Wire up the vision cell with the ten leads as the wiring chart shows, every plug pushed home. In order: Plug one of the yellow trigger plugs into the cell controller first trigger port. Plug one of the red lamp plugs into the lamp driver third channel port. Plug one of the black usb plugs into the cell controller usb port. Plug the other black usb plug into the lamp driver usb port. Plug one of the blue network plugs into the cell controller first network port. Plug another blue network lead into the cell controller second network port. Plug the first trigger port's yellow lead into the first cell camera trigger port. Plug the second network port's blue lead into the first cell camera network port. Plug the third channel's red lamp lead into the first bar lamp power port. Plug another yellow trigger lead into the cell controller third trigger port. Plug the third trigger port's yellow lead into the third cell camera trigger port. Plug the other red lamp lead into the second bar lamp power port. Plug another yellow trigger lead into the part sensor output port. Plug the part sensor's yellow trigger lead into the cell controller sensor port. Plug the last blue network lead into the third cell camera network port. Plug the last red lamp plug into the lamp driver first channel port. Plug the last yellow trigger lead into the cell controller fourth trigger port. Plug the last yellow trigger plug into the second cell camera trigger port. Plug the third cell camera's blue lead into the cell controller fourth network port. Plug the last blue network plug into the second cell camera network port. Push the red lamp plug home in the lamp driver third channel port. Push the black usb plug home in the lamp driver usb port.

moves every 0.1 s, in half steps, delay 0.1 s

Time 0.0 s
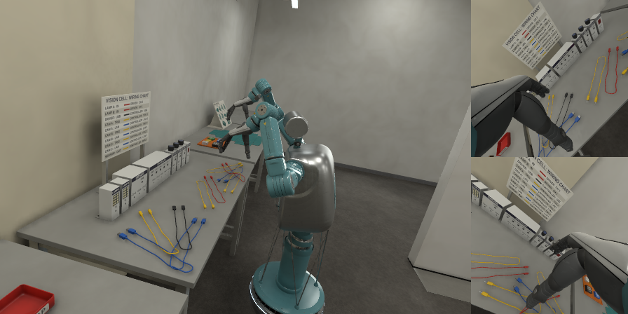C518 R514567627500600500406500534096t515488623i521606624m504606625e569557672 L513583529500600500594500466096t515512623i521394624m504394625e557594486

hold
R502494499 L502496499
R503484498e511482498 L502484499e511482498
R506468498e517464496 L504468499e518464495
R506454498501500502500e520454494 L506456498501500502500e524448494
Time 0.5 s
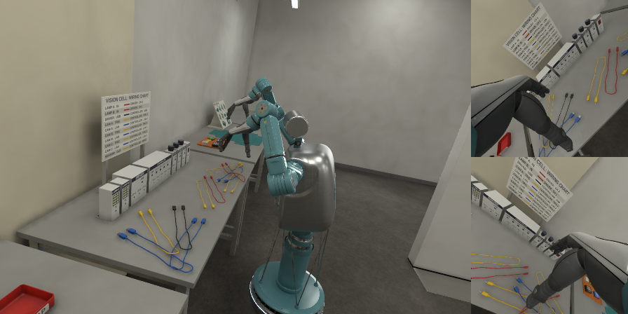C518 R515564627500600500406500534096t515488623i521606624m504606625e570556671 L513581529500600500594500466096t515512623i521394624m504394625e558593486

R502448499e520450487 L504448499e529438493
R499446498e522448483 L500444500e531430496
R500450500e517452486 L500450500e524438496
R501452502e515456490 L500454500e521444496
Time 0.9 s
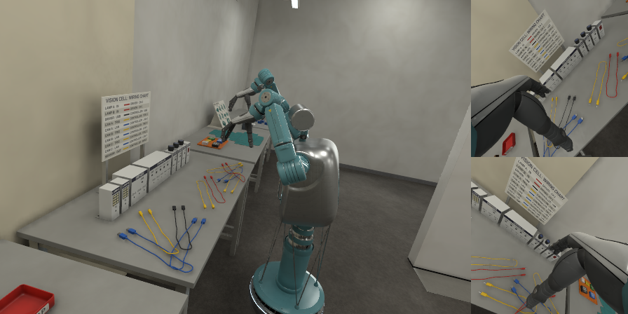C518 R516553626500600500406499534096t515488623i521606624m504606625e575545669 L514569529500600501594501466096t515512623i521394624m504394625e564579485

R498458501e513458491 L498458501e521446496
R498460501e513458491 L498460501e519446497
R498460501e512458490 L500460500e519446497
R498458501e511460491 L499458498e519446497
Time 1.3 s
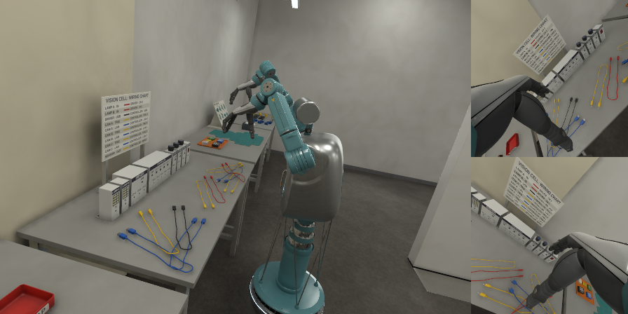C518 R515544627500600500406500534096t515488623i521606624m504606625e578536666 L514560529500600501594500466096t515512623i521394624m504394625e568567484

R497460499e511460491 L497458499e518444498
R497460499e511460491 L497460502e518444498
R497466499e508460495 L497466502e515450497
R497478502e505468504 L498478501e511462495
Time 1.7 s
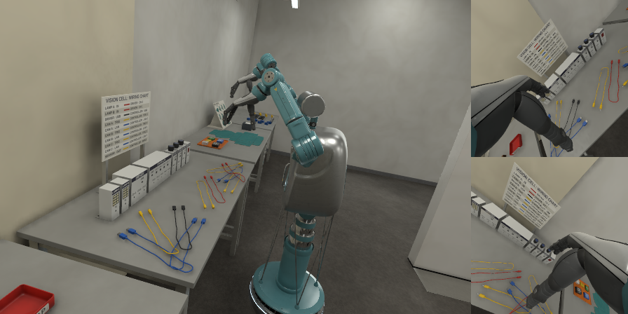C518 R515535627500600500406499534096t515488623i521606624m504606625e580527664 L513551529500600501594500466096t515512623i521394624m504394625e573555484

R497492502499500498500e501484504 L498492501499500498500
R497500502e500496500
L497500499500500500500
hold
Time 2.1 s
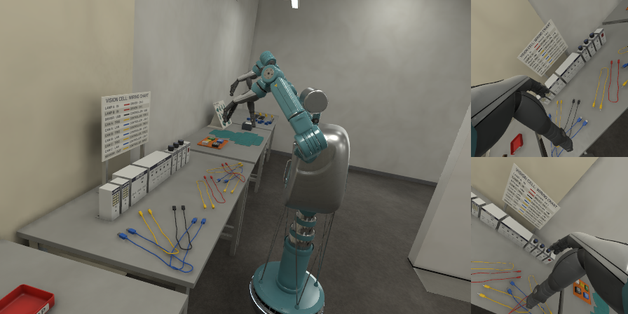C518 R514534627501600500406501534096t515488623i521606624m504606625e581523664 L513550529501600500594499466096t515512623i521394624m504394625e574550484

hold
hold
hold
R499502498497500499500
R500504493494500499500
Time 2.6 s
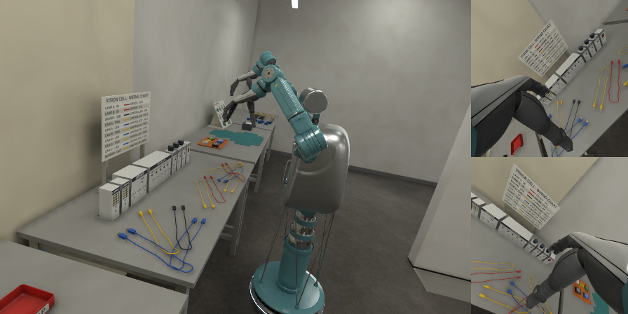C518 R514533627500600500406500534096t515488623i521606624m504606625e581523664 L513550529500600500594500466096t515512623i521394624m504394625e574550484

R498508487489498498500
R497512481483498497500
R497514478480498494500e498502508
R499514472474500493500e499500510
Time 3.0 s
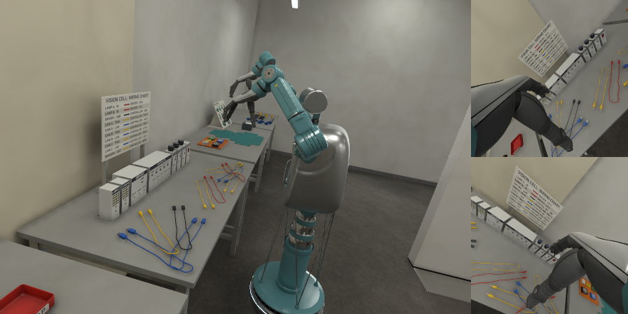C518 R514535624502600492406504533096t515488623i521606624m504606625e580524665 L513550529500600500594500466096t515512623i521394624m504394625e574550484

R500514467468500492500e497504514
R500516464465500490500e492510517
R501516458460502486500e490512518
R504514455455504482500e490512518
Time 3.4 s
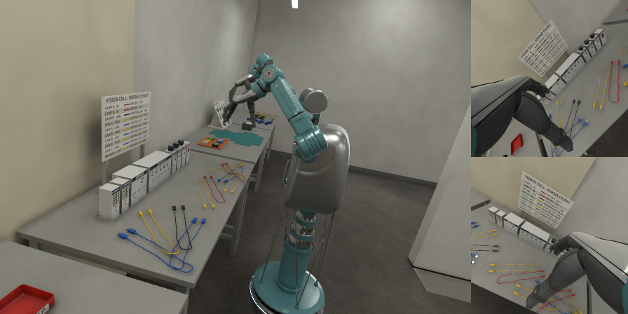C518 R514538616508595471406517530096t515488623i521606624m504606625e579525668 L513550529500600500594500466096t515512623i521394624m504394625e574550484

R506508451451506480500e492514520
R509502448446508476500e489516524
R510496450441512469500e490516525
R510488453438514464500e489518527
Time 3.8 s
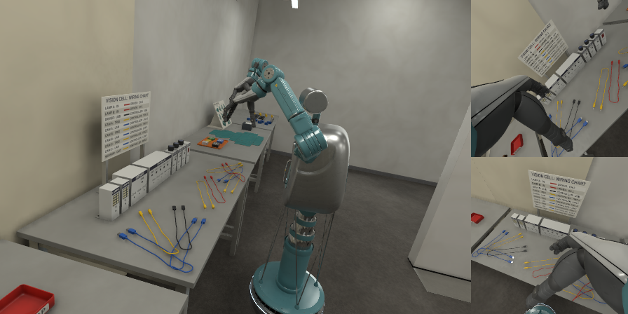C518 R516540606518580443411538525096t515488623i521606624m504606625e577528672 L513550529500600500594500466096t515512623i521394624m504394625e574550484

R509478456435518459500e487520528
R505468461432520451500e488522529
R499460469431522442500e487526528
R490452481429524436500e488526529
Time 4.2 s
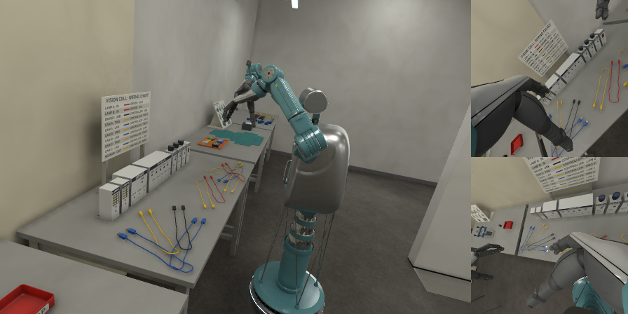C518 R518535595526540412428569510096t515488623i521606624m504606625e574532677 L513550529500600500594500466096t515512623i521394624m504394625e574550484

R481448493428526430500e489528534
R469446508428526423500e490528533
R456448524427526414500e493528533
R442456538427524407500e492532532
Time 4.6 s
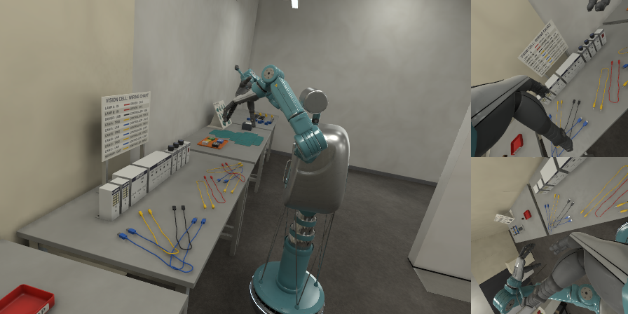C518 R514520591509472404474592470096t515488623i521606624m504606625e572538684 L513550529500600500594500466096t515512623i521394624m504394625e574550484

R429468552428524401500e492536532
R415484568427524397500e493536533
R405498581424526395500e497534535
R403506593426534402500e503526537
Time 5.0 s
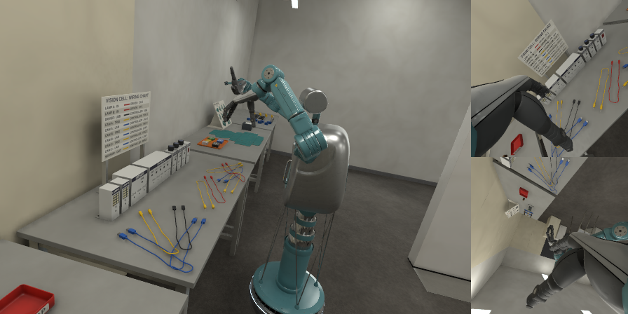C518 R497512603457438434525563426096t515488623i521606624m504606625e571544690 L513550529500600500594500466096t515512623i521394624m504394625e574550484

R414508595441542421500e510510534
R436504588460546443500
R457504583473550455500
R471508584481550460500
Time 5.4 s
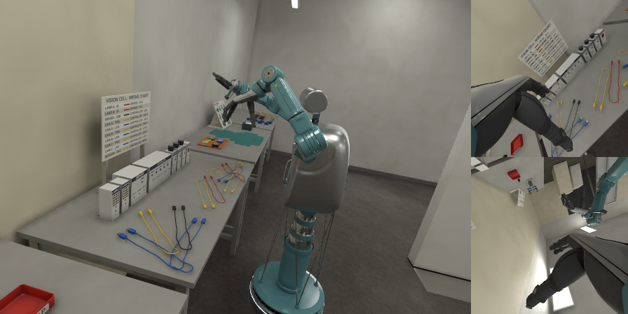C518 R477514624412458478520508402096t515488623i521606624m504606625e572547697 L513550529500600500594500466096t515512623i521394624m504394625e574550484

R484516585485550459500e523484523
R497528586488548460500e524486525
R508538585491546458500e523488523
R522540588491546458500e523488523
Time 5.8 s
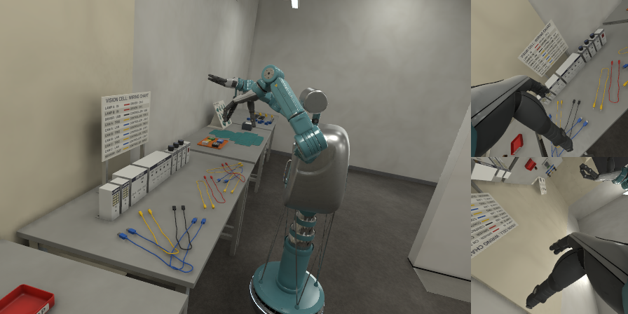C518 R472519644402486516485495401096t515488623i521606624m504606625e577545703 L513550529500600500594500466096t515512623i521394624m504394625e574550484

R533538591491546458500e523492523
R545530597487546458500e523494523
R553532614479544457500e524500530
R559558648462546449500e529524548
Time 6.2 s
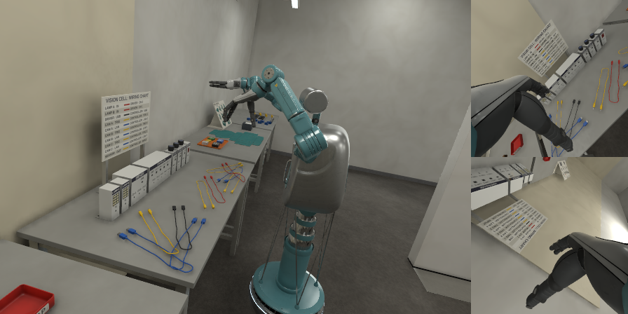C518 R479528665413517547452498412096t515488623i521606624m504606625e582543708 L513550529500600500594500466096t515512623i521394624m504394625e574550484

R556616676437542436500e528562565
R547664670418534434500e533588572
R545678641416528441500e537592564
R550668613421526449500
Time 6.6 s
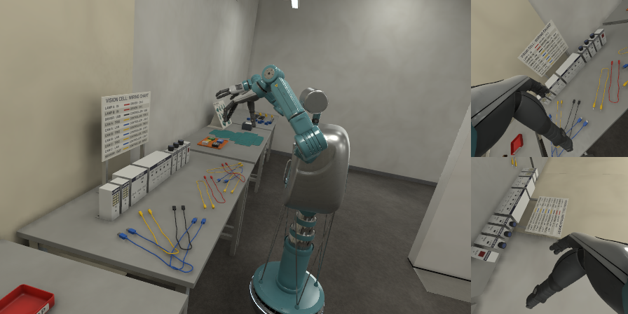C518 R492552698447569549427492432096t515488623i521606624m504606625e588555721 L513550529500600500594500466096t515512623i521394624m504394625e574550484

R560650595425526456500
R568630582429526461500
R573612574434524465500
R574594566441524469500
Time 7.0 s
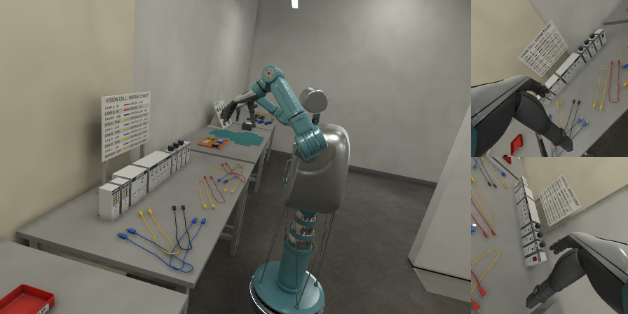C518 R506586717481598507412486454096t515488623i521606624m504606625e599572732 L513550529500600500594500466096t515512623i521394624m504394625e574550483

R573578557446524473500
R570562552451522477500
R566550550456522481500
R562542543463520484500
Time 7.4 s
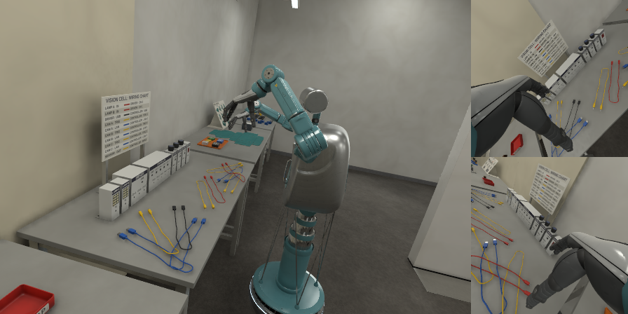C518 R522603729499595468404490475096t515488623i521606624m504606625e611582737 L513550529500600500594500466096t515512623i521394624m504394625e574550483

R557532536467518486500
R551524534471516488500
R544516531475514490500
R538512525480512492500
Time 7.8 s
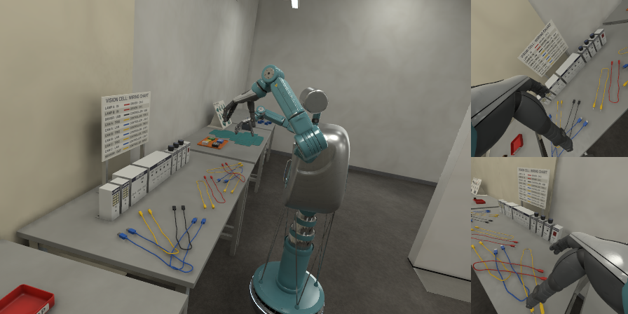C518 R535610736502583445401496490096t515488623i521606624m504606625e621585739 L513550529500600500594500466096t515512623i521394624m504394625e574550483

R532510520484510494500
R524506515488508496500
R515504509492506498500
R509502506
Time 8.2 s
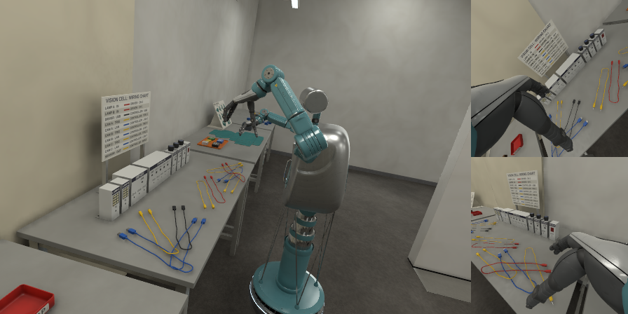C518 R542612740501576434400499498096t515488623i521606624m504606625e627586740 L513550529500600500594500466096t515512623i521394624m504394625e574550483

R504502502499500498500
R500500500
hold
hold
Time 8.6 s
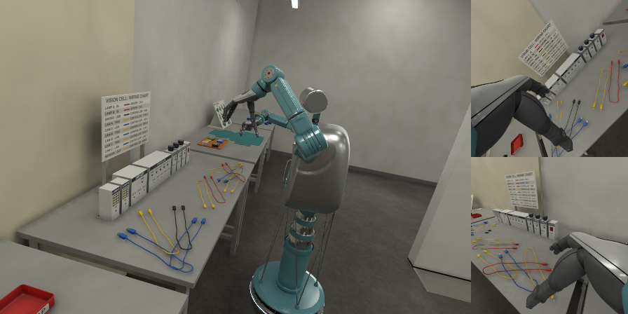C518 R543612741500574433400500500096t515488623i521606624m504606625e628586740 L513550529500600500594500466096t515512623i521394624m504394625e574550483

hold
B503499502
B514494507
B528489513
B540484518
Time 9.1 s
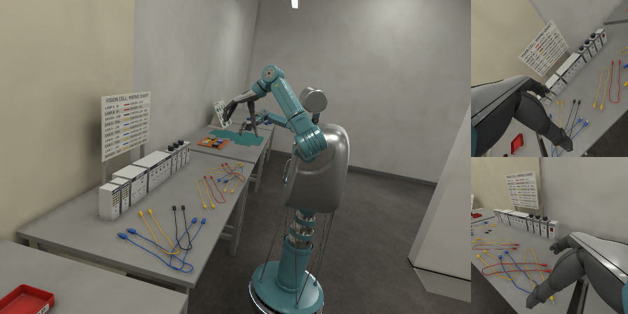C518 R540611741501575433400500499096t515488623i521606624m504606625e624586741 L513549529500600501594500467096t515512623i521394624m504394625e573550485

B548481522
B551480524
B549481524
B543484521
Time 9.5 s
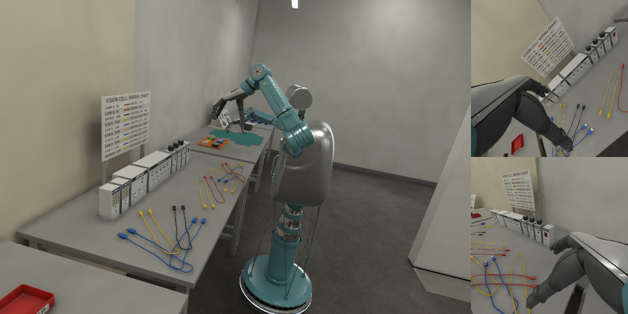C518 R514612750505574433400500492096t515488623i521606624m504606625e599586755 L500550536500600500596500473096t515512623i521394624m504394625e565550495

B533487516
B520492510
hold
hold
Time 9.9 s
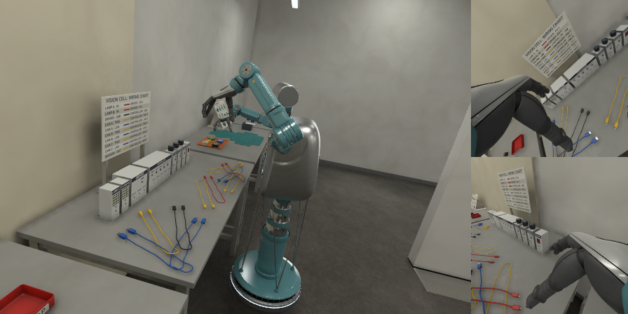C518 R493612755509574434401500487096t515488623i521606624m504606625e578586764 L491550541500600500598500478096t515512623i521394624m504394625e558550503

hold
hold
hold
hold
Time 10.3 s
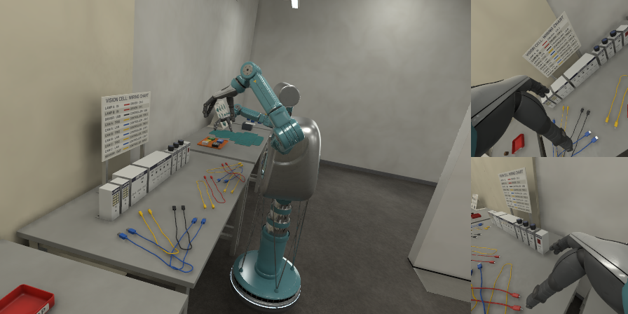C518 R494612754509574434401500487096t515488623i521606624m504606625e579586763 L492550540500600500598500478096t515512623i521394624m504394625e558550503

hold
hold
Li499500500m500510500
Li497500500m500534493
